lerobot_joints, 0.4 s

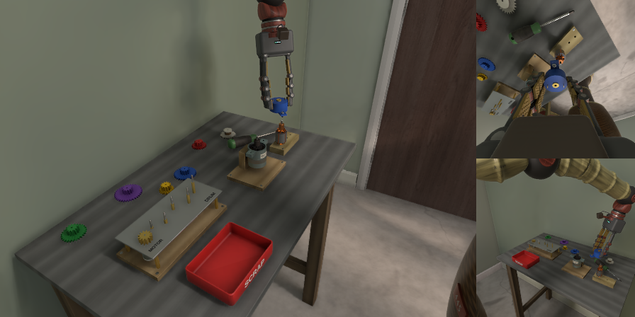R joints 41 52 22 41 6 83 17, 595 -444 169, -16 28 -95, -86 -51 -1, 48. Torso joints 260. Camera 440 419 550, 26 -80 -55, -96 -29 -3
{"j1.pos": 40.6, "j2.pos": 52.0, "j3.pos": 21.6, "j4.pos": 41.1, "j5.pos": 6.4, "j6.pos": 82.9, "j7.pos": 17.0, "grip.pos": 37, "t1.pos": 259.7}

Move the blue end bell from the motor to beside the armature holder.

{"j1.pos": 42.0, "j2.pos": 61.9, "j3.pos": 15.4, "j4.pos": 32.4, "j5.pos": -3.9, "j6.pos": 88.0, "j7.pos": -12.3, "grip.pos": 30, "t1.pos": 259.7}
